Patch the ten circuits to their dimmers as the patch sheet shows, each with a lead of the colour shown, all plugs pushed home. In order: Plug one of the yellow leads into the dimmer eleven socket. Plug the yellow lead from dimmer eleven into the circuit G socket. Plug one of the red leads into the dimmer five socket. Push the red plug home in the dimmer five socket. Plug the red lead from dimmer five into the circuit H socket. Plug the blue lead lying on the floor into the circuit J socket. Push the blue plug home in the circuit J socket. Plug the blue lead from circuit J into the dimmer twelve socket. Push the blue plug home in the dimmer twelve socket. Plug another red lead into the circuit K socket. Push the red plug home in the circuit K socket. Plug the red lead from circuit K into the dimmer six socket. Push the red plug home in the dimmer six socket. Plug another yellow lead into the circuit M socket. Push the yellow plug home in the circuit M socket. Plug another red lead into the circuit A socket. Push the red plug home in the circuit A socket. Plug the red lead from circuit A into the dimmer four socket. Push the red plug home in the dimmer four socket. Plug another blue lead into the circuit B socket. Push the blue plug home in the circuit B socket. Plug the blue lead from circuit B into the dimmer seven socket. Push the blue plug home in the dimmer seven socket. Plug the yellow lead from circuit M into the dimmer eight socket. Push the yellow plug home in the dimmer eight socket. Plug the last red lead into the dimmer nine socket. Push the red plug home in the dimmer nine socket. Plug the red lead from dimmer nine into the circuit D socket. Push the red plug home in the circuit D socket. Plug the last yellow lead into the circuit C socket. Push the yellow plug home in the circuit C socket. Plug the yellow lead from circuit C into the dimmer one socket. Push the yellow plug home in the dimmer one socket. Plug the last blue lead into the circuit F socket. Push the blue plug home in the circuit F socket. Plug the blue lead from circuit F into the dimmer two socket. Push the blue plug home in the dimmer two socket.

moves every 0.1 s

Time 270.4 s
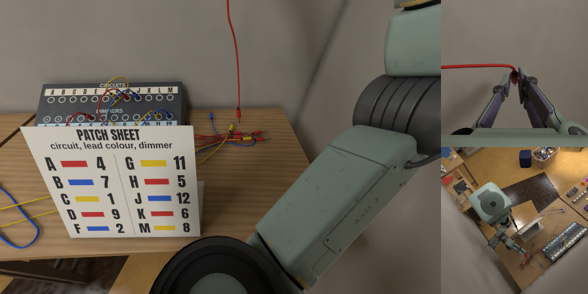C547 R512444380472491596502400492015e560530295 E498547

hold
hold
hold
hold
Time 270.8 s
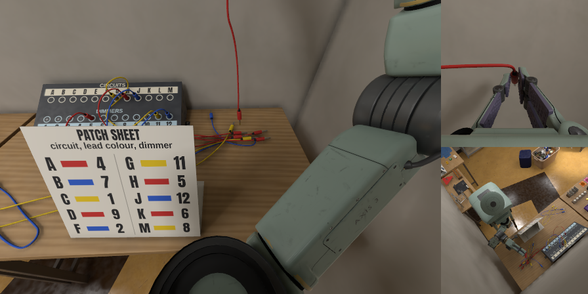C547 R512444380472491596502400492015e560530295 E498547

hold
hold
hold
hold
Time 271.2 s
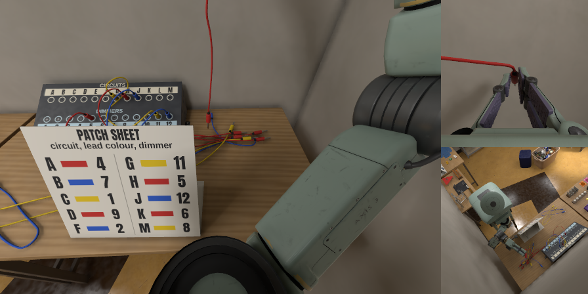C547 R512444380472491596502400492015e560530295 E498547

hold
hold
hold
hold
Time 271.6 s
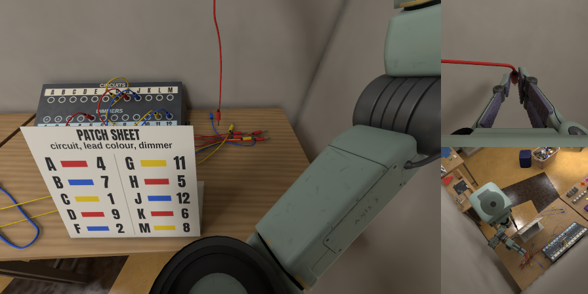C547 R512444380472491596502400492015e560530295 E498547

R503499496
R507498490e503503498
R512498481500499500500
R518498473
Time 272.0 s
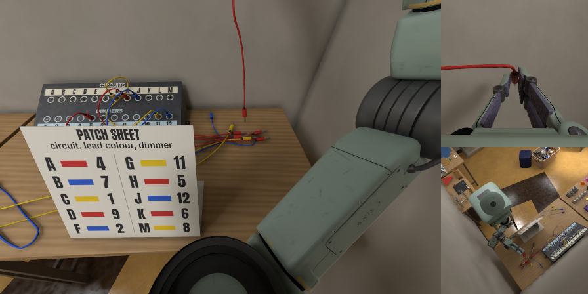C547 R515443376472491596502400491015e561531293 E498547

R527500464499498498500
R532504459498497496500
R536513458496495494500
R534522462494493491500e516515485
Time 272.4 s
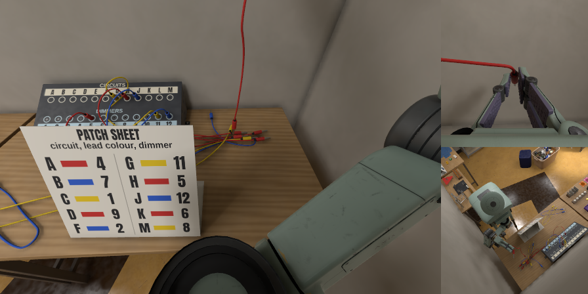C547 R526444361469494595499400493015e569535285 E498547

R531532468492490488500e513516491
R525540475490488487500
R515544484488487487500
R507547489485485486500
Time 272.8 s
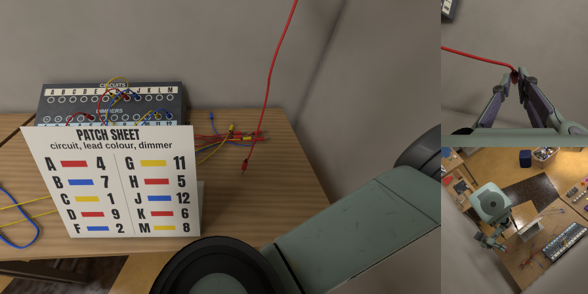C547 R539462347453515587479402505015e574542281 E498547

R500548495484485487500
R495549498483485490500e501505503
R489547501483485492500e503502495
R485546502482485493500e504498488
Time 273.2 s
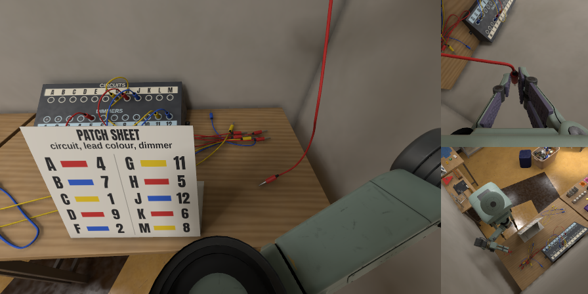C547 R536483345439542567461410522015e575544281 E498547

R482545504482486494500e501498496
R478545506481487495500e498499504
R474544508481487496500e496501509
R471541508482488497500e495500511
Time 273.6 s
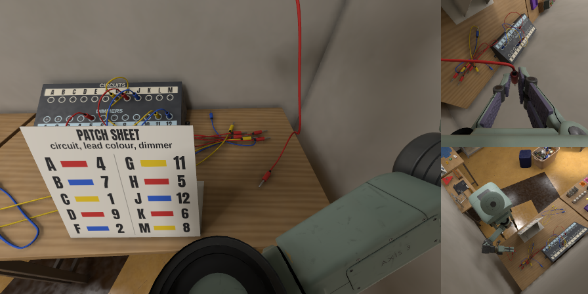C547 R527503348432562539449422536015e575544281 E498547

R468539509482490498500e493500515
R465539510481492499500e492505520
R463537511482494500500e491509524
R459537513483495501500e489512527
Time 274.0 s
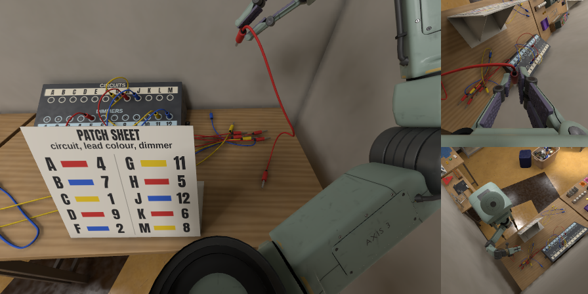C547 R512521352429570511443435550015e572547290 E498547

R457534514485498502500
R454532515486502503500
R453529516488506504500
R452526516489509505500
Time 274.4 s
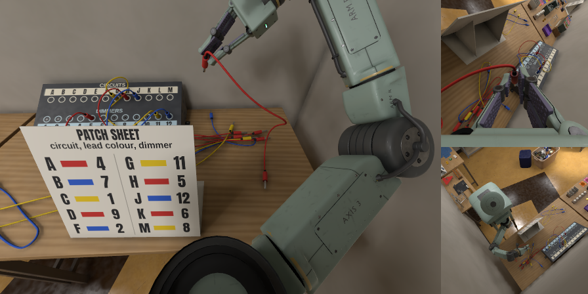C547 R494533358427568497445444562015e567553300 E498547

R452523517491513506500
R453520518493517507500
R455516517495520508500
R455514518496522509500
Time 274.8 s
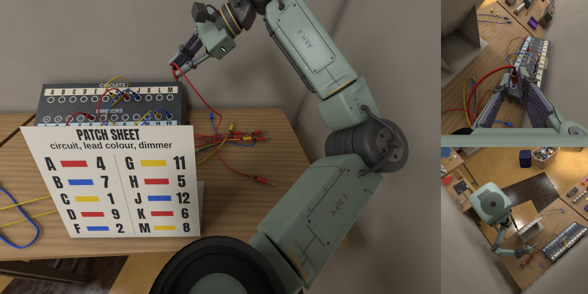C547 R471544367420560506468450580015e566558304 E498547

R456512519497522510500
R457510519499522510500
R455510521500522509500
R455508522500520508500
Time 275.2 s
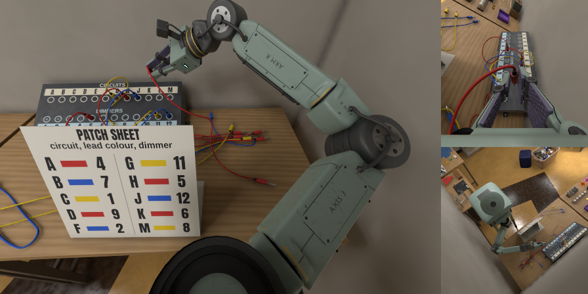C547 R451550376419550530502451587015e565555305 E498547

R455509523500516508500
R458510523501512506500
R469511521501507503500
R478512518501504502500
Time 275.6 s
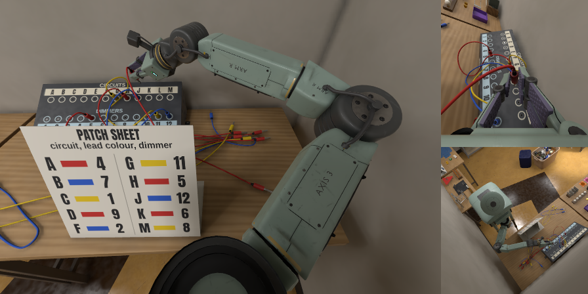C547 R433556386422544544521452585015e556545310 E498547

R489511513
R496508508
R499505505501500500500
hold
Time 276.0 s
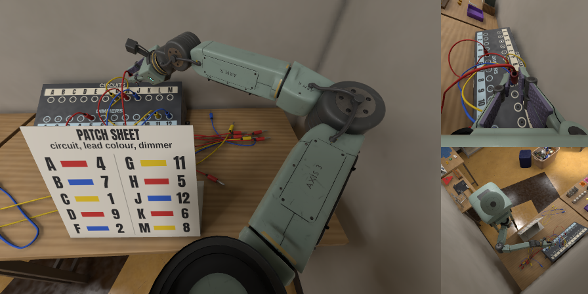C547 R430560390422543545522452585015e553545313 E498547

R500500501
hold
hold
hold
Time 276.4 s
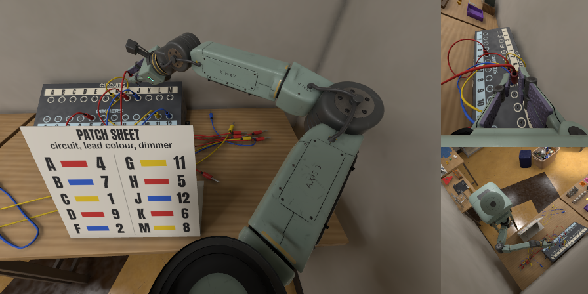C547 R430560390422543545522452585015e553545313 E498547

hold
hold
hold
hold
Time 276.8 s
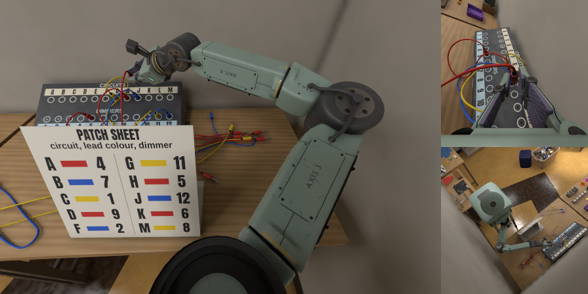C547 R430560390422543545522452585015e553545313 E498547

hold
hold
hold
hold
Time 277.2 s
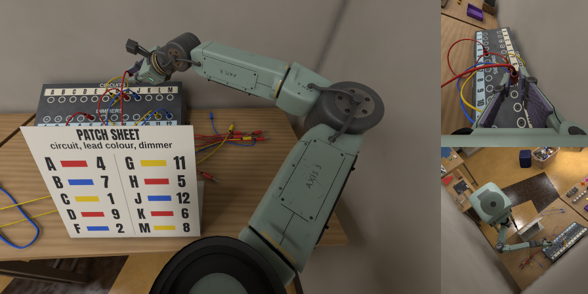C547 R430560390422543545522452585015e553545313 E498547

R500503502
R500507505499500500500
R499512507
R499516509499500499500
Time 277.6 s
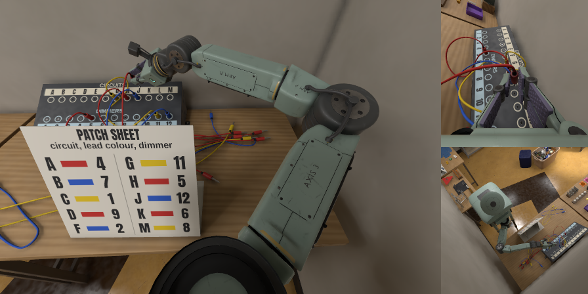C547 R430563392422543545522452585015e552547314 E498547

R499520511
R499522513499500500500
R500521513
R500520511
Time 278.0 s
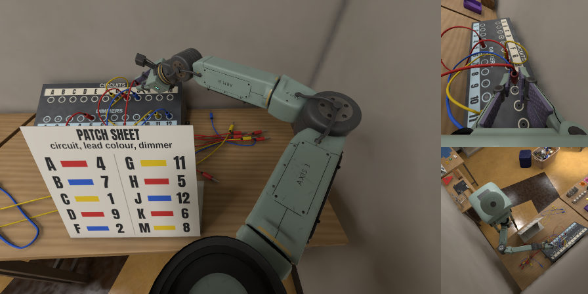C547 R429571396422544544522453586015e551553318 E498547

R500516509
R500512507
R500509505
R500509505
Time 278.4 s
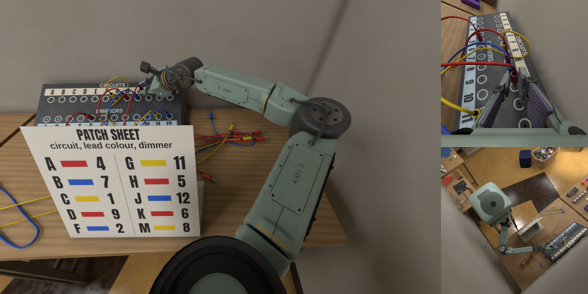C547 R429578400422544544522453586015e550557320 E498547

R500510506
R501513507
R502514507
R503516508
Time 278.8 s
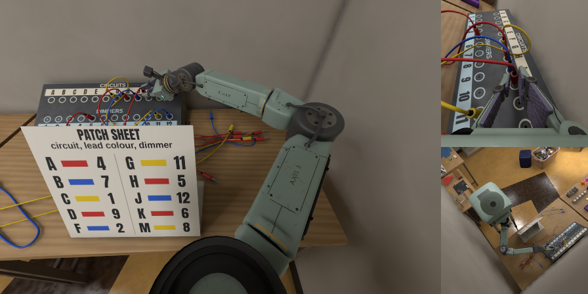C547 R429581403421543544522453585015e549561321 E498547

R501513507499501499500
R502511505
hold
hold
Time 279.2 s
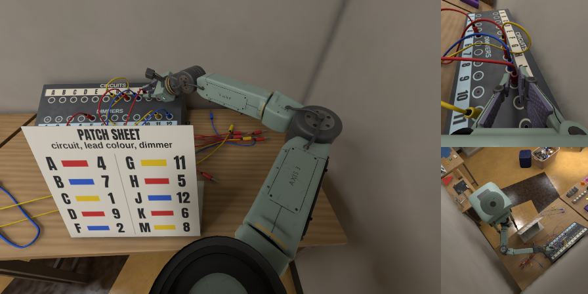C547 R430583404421542544523453585015e549563321 E498547

R501507503
R500503501
R500502501
R500501500499501498510
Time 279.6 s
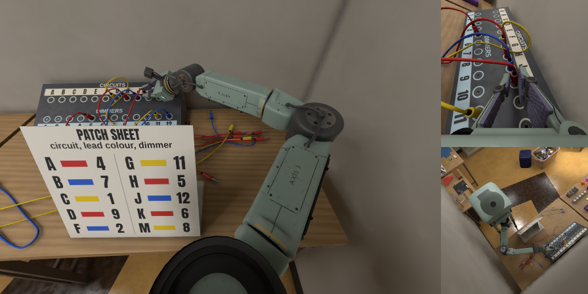C547 R430582403422544545522453585015e549561321 E498547

R500501500499500499507
hold
R500499500
R500497499
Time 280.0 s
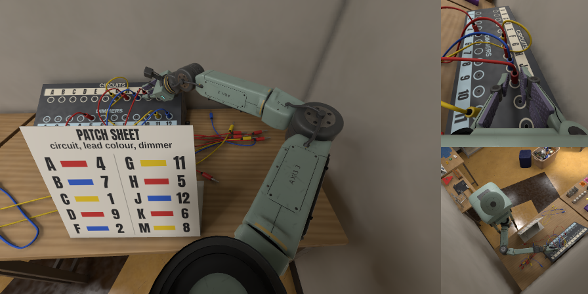C547 R430582403422545544522454586022e549560321 E498547

R497492496
R493485493
R491481492
R491483492
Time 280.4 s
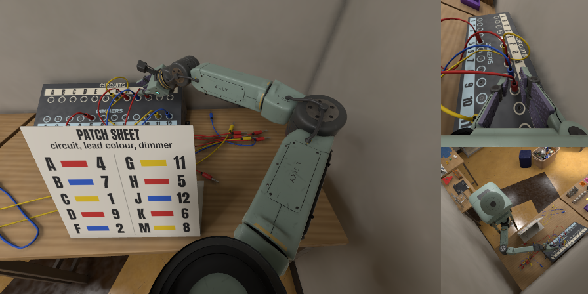C547 R427577401422545544522454586022e548556321 E498547

R495490495
R497494496
hold
R499499499500500500488
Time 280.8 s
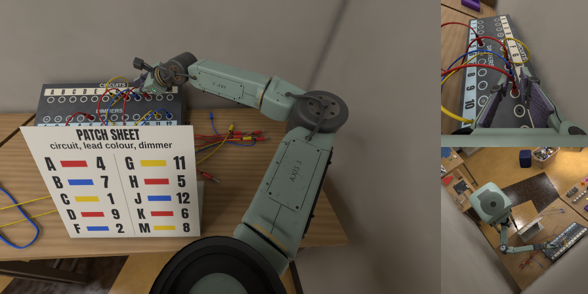C547 R426575399422545544522454586022e547553320 E498547

hold
hold
R500499500
hold
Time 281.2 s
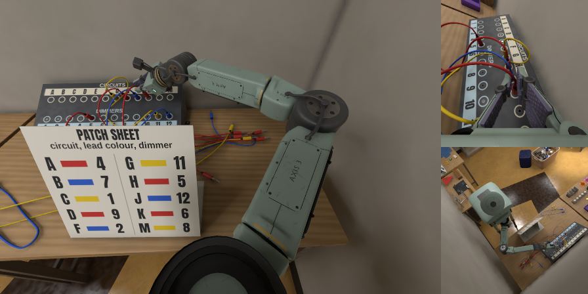C547 R426574399423545544522454586010e547553320 E498547

hold
hold
R501502501
R501506503
R502510505
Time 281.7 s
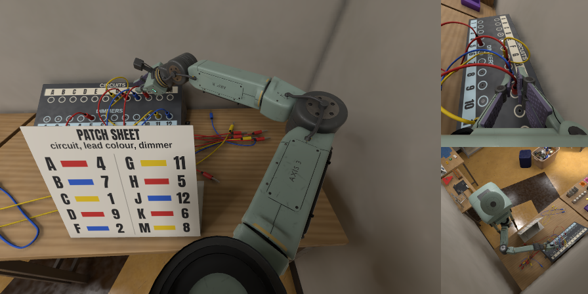C547 R426575400422545544522454586010e547554321 E498547

R503513507
R502515507
R502519509
R501523510
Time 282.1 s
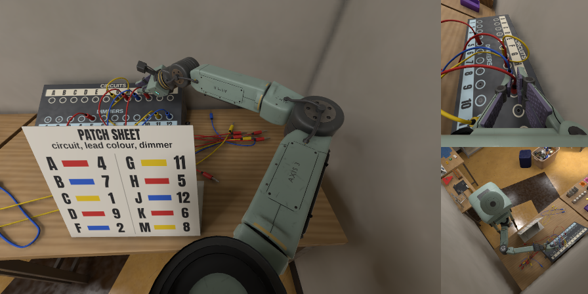C547 R426577402421543545522452585010e547557322 E498547

R500522511
R501517508
hold
R501517507498501498500
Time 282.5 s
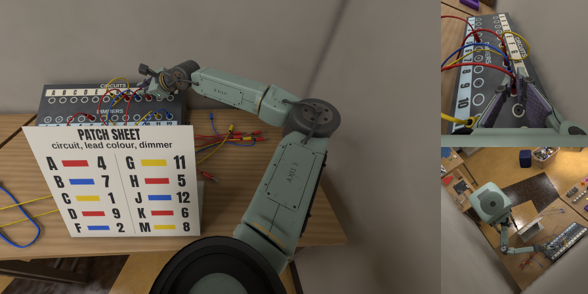C547 R426579403421542545522452585009e547559323 E498547

hold
hold
R501511505
R500505502
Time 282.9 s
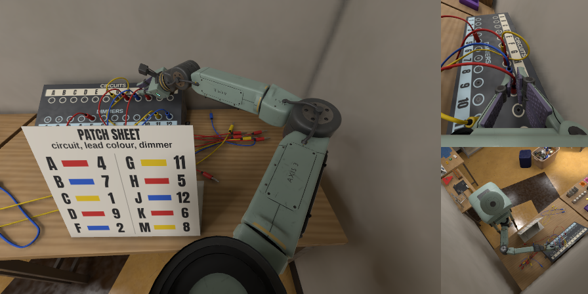C547 R426579403421543545522452585009e547558322 E498547

R500503501
R500501501499501499518
hold
hold
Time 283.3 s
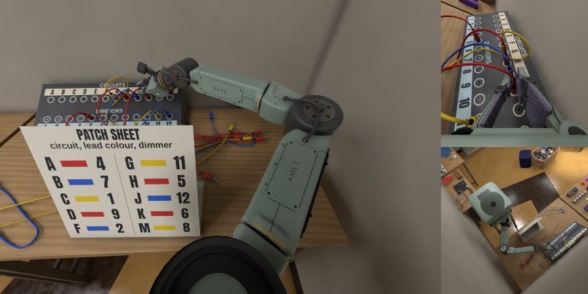C547 R426578402422544545523453585013e547556321 E498547

hold
R500500500
hold
R501499499
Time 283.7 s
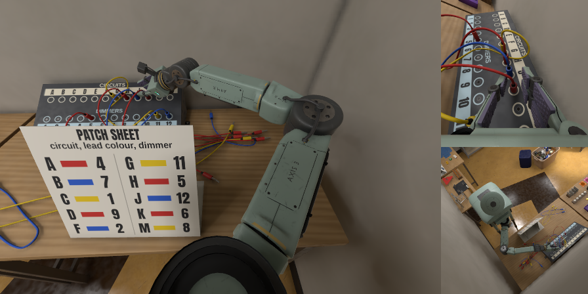C547 R427578402423544545523453585028e547556321 E498547

R504497497
R509494494
R516490487
R523485480499500499500
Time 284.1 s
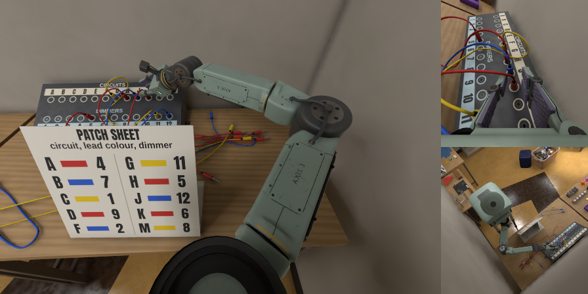C547 R431576399423544545523453585028e551555318 E498547

R523480471496501494500
R520478464492502488500
R517480460488504483500e500464483
R516482460486506481500e493475493
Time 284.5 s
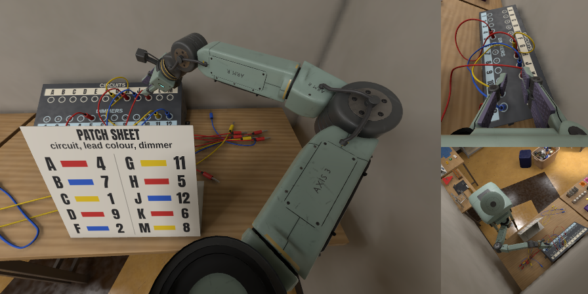C547 R440567384433560542519459589028e556542309 E498547

R519486461484509483500e494487498
R523489458483511485500e496495500
R527494457482513487500e500503502
R530500459482514488500e500508505
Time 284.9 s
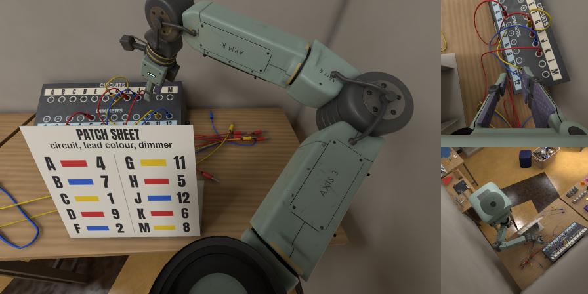C547 R448562368452580535525474593028e555539308 E498547

R531506464483514486500e497508508
R529511467484513483500e493495503
R527514471485512480500e489480498
R525516475487510477500
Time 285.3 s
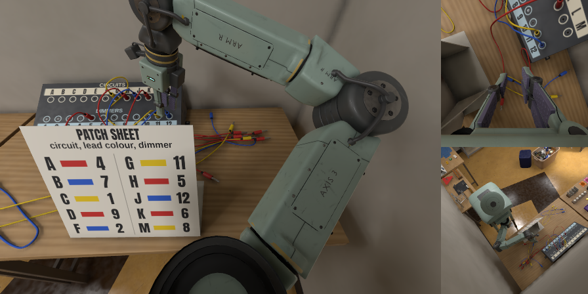C547 R462566351481596520542490590028e553538308 E498547

R523519478488510476500e480478503
R522521480489510475500e478491511
R522525482490509475500e479495512
R522530482491508476500e481493509
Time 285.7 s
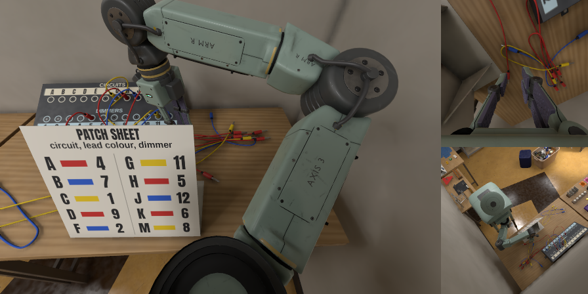C547 R472575342518598503551488585028e545531311 E498547

R520537482493507480500
R516541485495505485500
R512539490497503491500
R506531494
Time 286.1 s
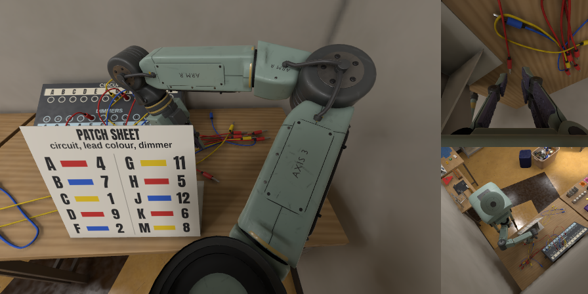C547 R479592336540591493554482582028e541532314 E498547

R503523497499500499500
R501516499
R500509500
R500503500
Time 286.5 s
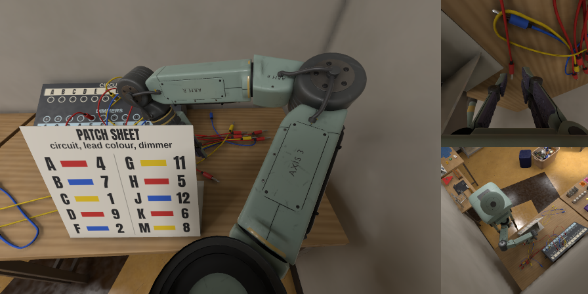C547 R480600335541591492554483582028e541535316 E498547

hold
hold
R501504497500501498500
R503509493500502495500
